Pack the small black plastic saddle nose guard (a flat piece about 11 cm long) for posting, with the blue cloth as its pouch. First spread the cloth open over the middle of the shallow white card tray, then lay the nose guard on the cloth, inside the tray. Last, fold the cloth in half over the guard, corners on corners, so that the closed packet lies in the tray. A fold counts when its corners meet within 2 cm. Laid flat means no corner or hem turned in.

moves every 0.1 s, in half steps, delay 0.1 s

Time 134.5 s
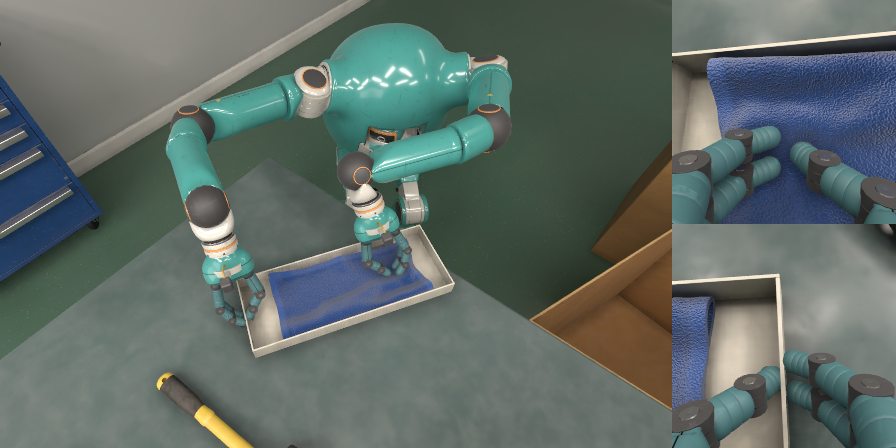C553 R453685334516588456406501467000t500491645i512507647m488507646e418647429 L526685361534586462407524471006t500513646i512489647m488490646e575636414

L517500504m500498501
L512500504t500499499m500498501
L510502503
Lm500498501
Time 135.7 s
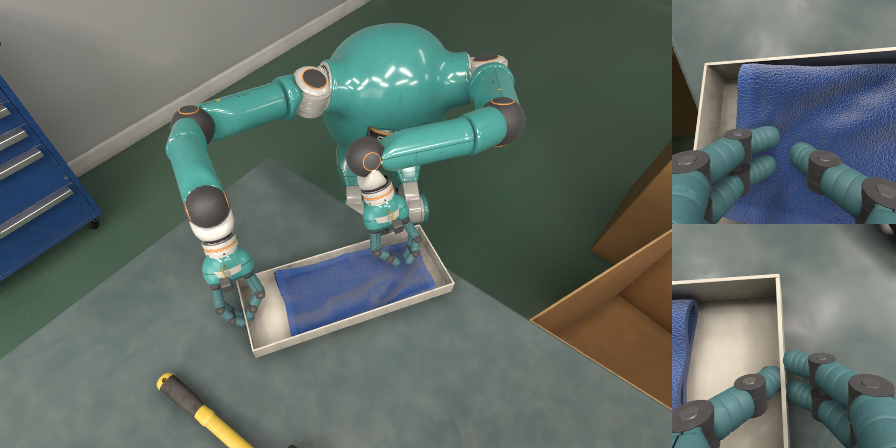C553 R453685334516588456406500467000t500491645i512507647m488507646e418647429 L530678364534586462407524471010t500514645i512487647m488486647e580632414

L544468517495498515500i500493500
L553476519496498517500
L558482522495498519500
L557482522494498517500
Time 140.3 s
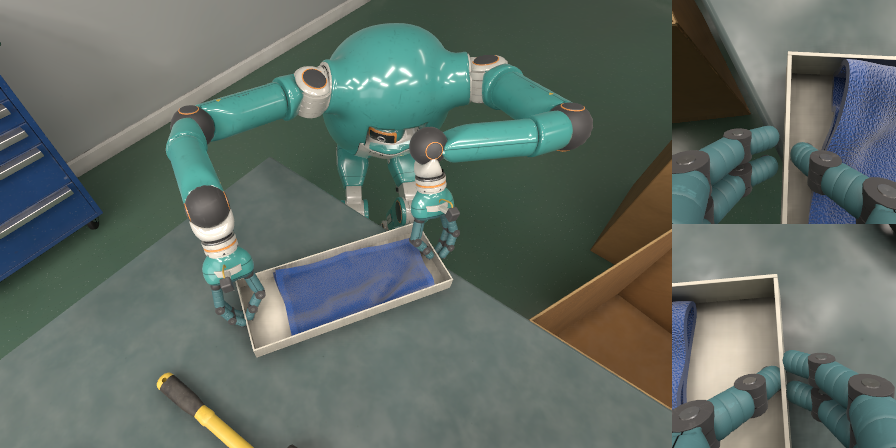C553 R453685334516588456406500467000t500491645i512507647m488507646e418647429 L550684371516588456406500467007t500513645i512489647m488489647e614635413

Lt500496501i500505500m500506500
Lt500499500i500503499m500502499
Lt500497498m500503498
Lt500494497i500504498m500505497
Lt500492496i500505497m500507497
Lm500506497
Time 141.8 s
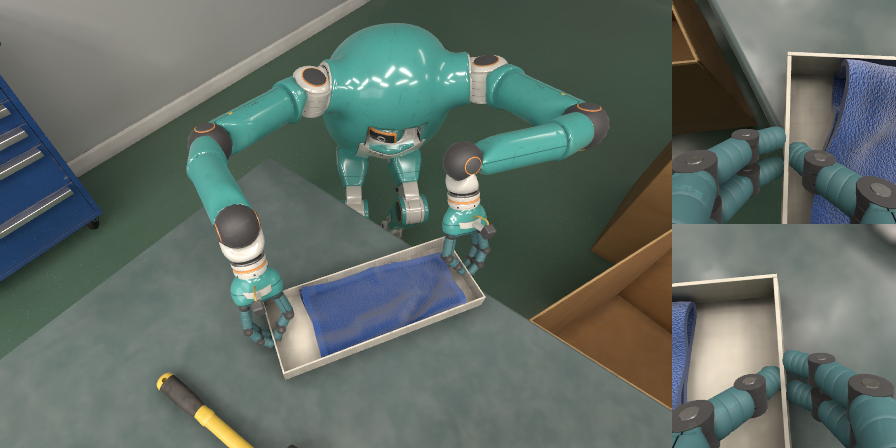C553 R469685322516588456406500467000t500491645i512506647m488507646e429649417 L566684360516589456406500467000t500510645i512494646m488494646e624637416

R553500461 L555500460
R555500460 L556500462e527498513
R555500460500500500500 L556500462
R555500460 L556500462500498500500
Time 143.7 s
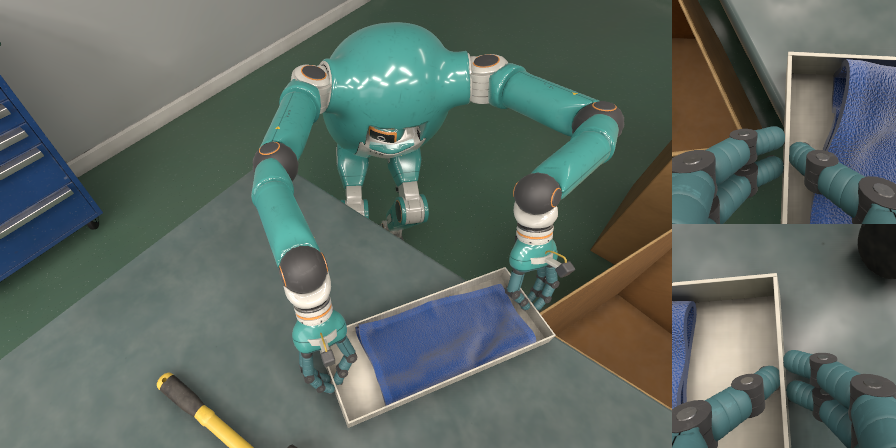C553 R495685303516588456406500466002t500489646i512508647m488509646e466647400 L592684341516589457406501466002t500512645i512492646m488492647e635639420

Rt500493500i500508500m500506500 Lt500506500i500493500m500492500
Rt500495500 Lt500504500
hold
Li500498500
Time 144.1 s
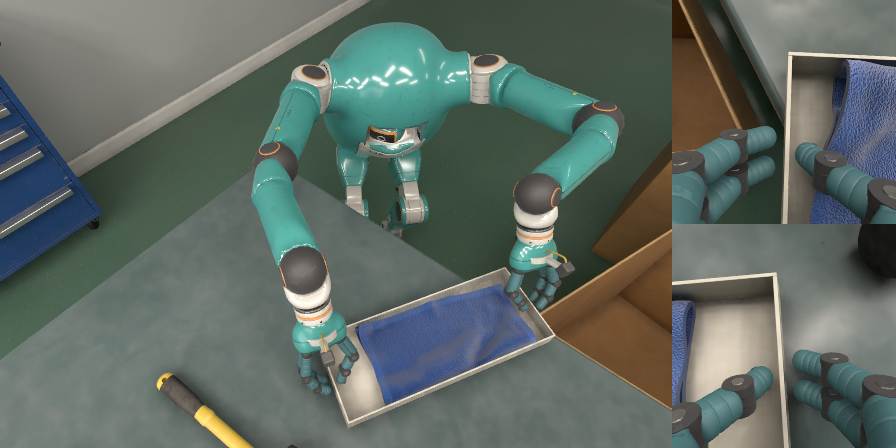C553 R495685303516588456406500466015t500483646i512516647m488515646e466648400 L592684341516589457406501466015t500517645i512485646m488485646e635639420

hold
hold
R498486505t500498500i500502500m500503501 L498486505t500502500i500497500m500498500
R496470510 L497470510
R493454516 L497454514m500498500
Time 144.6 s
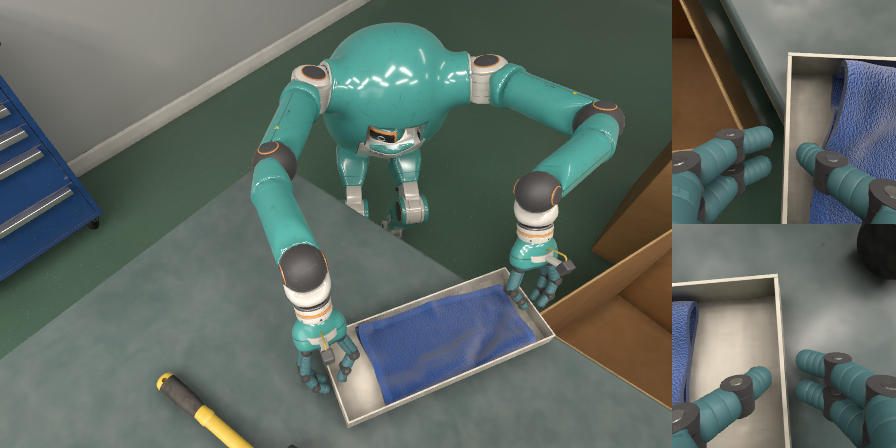C553 R495683304516588456406500466017t500482646i512517647m488516647e466647400 L592682341516589457406501466017t500518645i512484646m488484647e635639420

R494444517499500498500t500497500i500503500m500504500 L500448517499500503500t500504500i500496500m500496500
R495440515499502487500t500490500i500510500m500511500 L511444517491500510500t500511500i500490500m500489500
R495438513501502476500t500490500 L526444515484498519500t500510500
R496436512501500471500 L536446514480496525500
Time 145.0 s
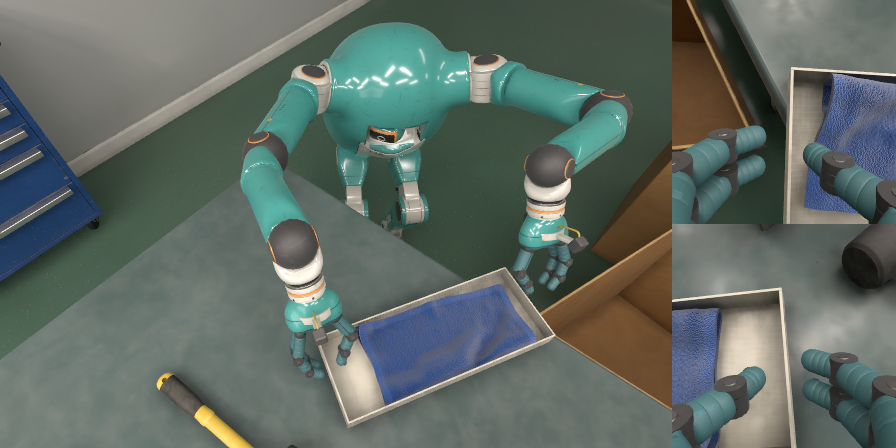C553 R494671307522587456406506467029t500476646i512522647m488523647e462642401 L594670345512587452406494466030t500524646i512477646m488477647e638635423

R498436512501500470500 L539446512479496528500
R497438510501502470500 L541446511479498528500
R497438508499502470500 L541448509480498525500
R499448509498500475500 L535456507483498522500
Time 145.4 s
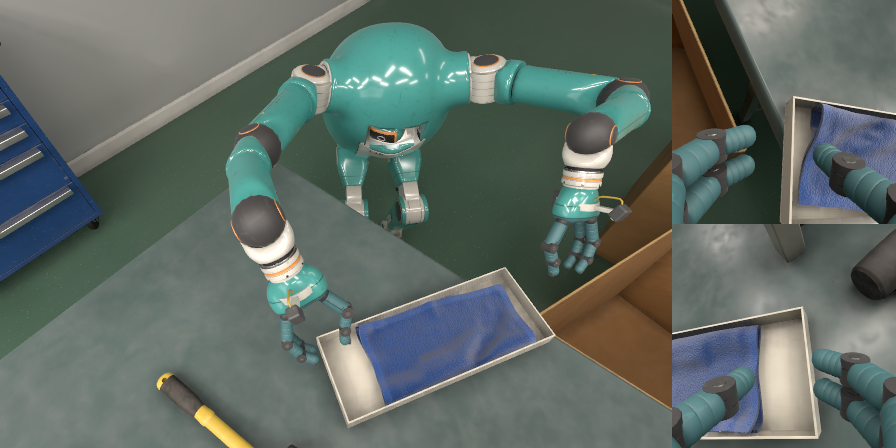C553 R494655310542579455410530468040t500471646i512527647m488528647e458638404 L603657347494578438411467467040t500529645i512472646m488472647e654635437

R499464507501500480500 L526468505488498518500
R499482503 L514484503
L503496501499500503500
hold
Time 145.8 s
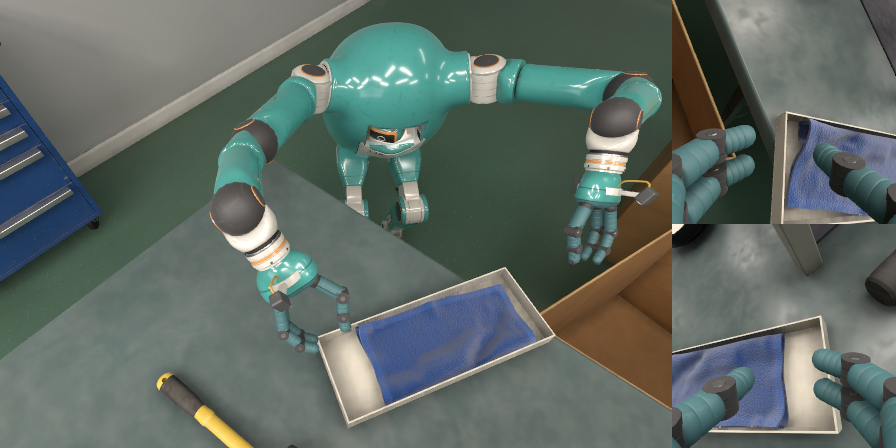C553 R494650311549575456413538468040t500471646i512528647m488528647e457637404 L606652348488574434415458469040t500529645i512472646m488472647e658635441

L500500500
hold
hold
hold
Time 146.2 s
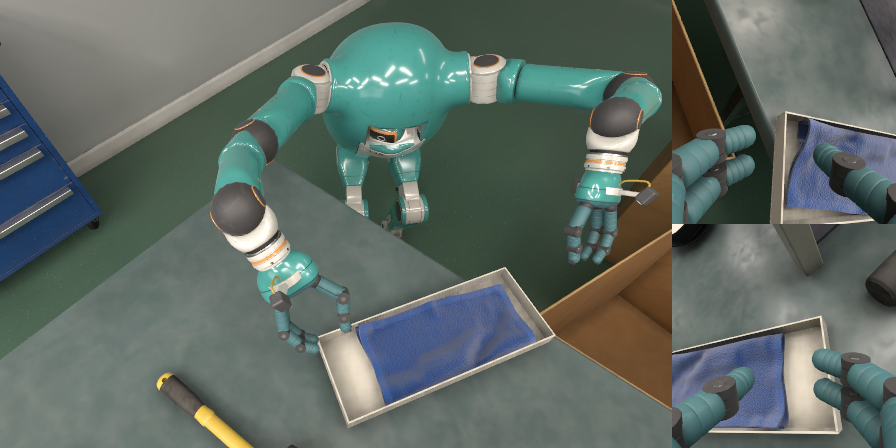C553 R494650311549575456413538468040t500471646i512528647m488528647e457637404 L606652348488574434415458469040t500529645i512472646m488472647e658635441

hold
hold
hold
hold
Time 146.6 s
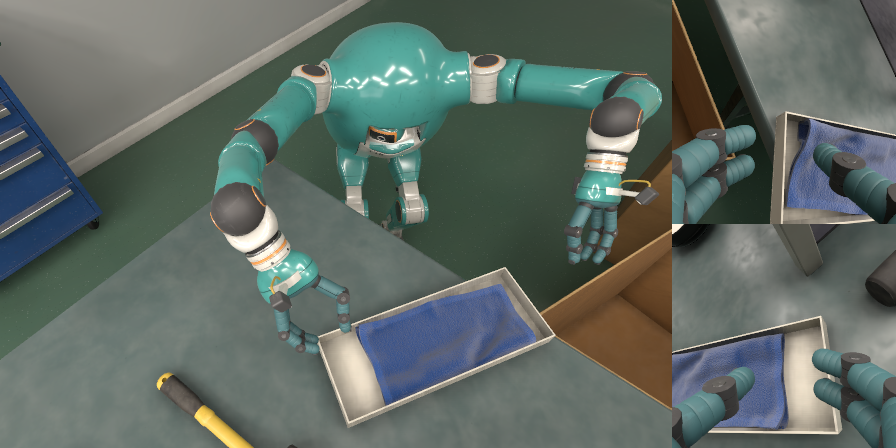C553 R494650311549575456413538468040t500471646i512528647m488528647e457637404 L606652348488574434415458469040t500529645i512472646m488472647e658635441

done
